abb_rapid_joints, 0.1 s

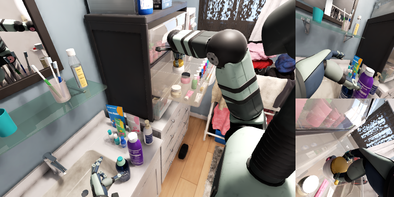R joints 160 -14 -39 100 19 -41 37, 428 -483 429, -1 -18 -98, 13 -98 18, 46, tips 12 9 105, 20 68 105, 6 68 106, -9 36 47. L joints 103 62 43 126 -29 9 -36, 476 82 229, 9 -95 -31, -97 -2 -23, 81, tips 12 11 103, 20 -90 104, 6 -90 105, -9 -34 55. Torso joints 834. Camera 170 263 774, 43 -68 -60, -87 -49 -7
T_ROB_R: MoveAbsJ [159.9,-13.7,-38.7,99.5,19.4,-41.4,36.8], vmax, fine, tool0;
T_ROB_R: g_MoveTo 46.4;
T_ROB_R: Set_thumb [11.7,9.1,104.7];
T_ROB_R: Set_index [20.1,68.3,105.2];
T_ROB_R: Set_middle [5.7,67.8,105.8];
T_ROB_R: Set_ring [-8.6,36.4,46.6];
T_ROB_L: MoveAbsJ [103.1,62.4,42.7,125.5,-29.3,9.0,-35.8], vmax, fine, tool0;
T_ROB_L: g_MoveTo 80.6;
T_ROB_L: Set_thumb [12.2,11.0,102.8];
T_ROB_L: Set_index [19.6,-89.5,103.9];
T_ROB_L: Set_middle [5.6,-89.6,105.3];
T_ROB_L: Set_ring [-8.7,-34.0,55.1];
Set_torso [834.5];

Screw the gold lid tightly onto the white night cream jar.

T_ROB_R: MoveAbsJ [158.1,-7.6,-39.3,102.2,17.2,-32.8,35.6], vmax, fine, tool0;
T_ROB_R: g_MoveTo 30.8;
T_ROB_R: Set_thumb [14.2,40.9,96.8];
T_ROB_R: Set_index [18.2,51.7,102.3];
T_ROB_R: Set_middle [5.2,52.0,101.5];
T_ROB_R: Set_ring [-8.6,36.0,47.0];
T_ROB_L: MoveAbsJ [103.1,62.3,42.7,125.5,-29.3,9.0,-35.8], vmax, fine, tool0;
T_ROB_L: Set_thumb [12.6,11.6,102.8];
T_ROB_L: Set_index [19.5,-89.6,103.8];
T_ROB_L: Set_middle [5.6,-90.0,105.1];
T_ROB_L: Set_ring [-8.7,-34.0,55.2];
